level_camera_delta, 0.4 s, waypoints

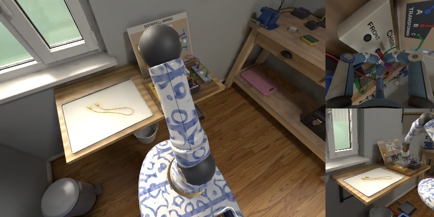R 76 607 674, 30 80 52, 39 -60 70, 16, tips 0 -12 130, 15 9 129, -16 9 129. Base. Camera 1539, 0 84 55, 100 0 0

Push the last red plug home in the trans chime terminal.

R505505513451500527505t500494503i501501503m500500504 B500500500
